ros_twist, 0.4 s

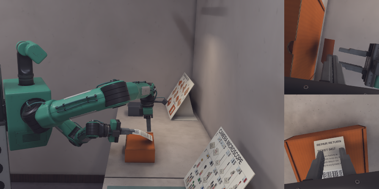R 621 -251 153, 8 -2 -100, -41 -91 -1, 30. L 543 -213 130, 98 -14 -13, 13 -4 99, 0. Base. Camera -79 -1679 757, 40 88 -26, 91 -41 2

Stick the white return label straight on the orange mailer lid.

right_twist: {linear: {x: -0.008, y: 0.002, z: -0.045}, angular: {x: 0.00, y: 0.02, z: 0.00}}
right_gripper: {position: 0.030}
left_twist: {linear: {x: -0.010, y: -0.006, z: -0.035}, angular: {x: 0.00, y: 0.00, z: 0.00}}
left_gripper: {position: 0.000}
cmd_vel: {linear: {x: 0.000, y: 0.000}, angular: {z: 0.000}}
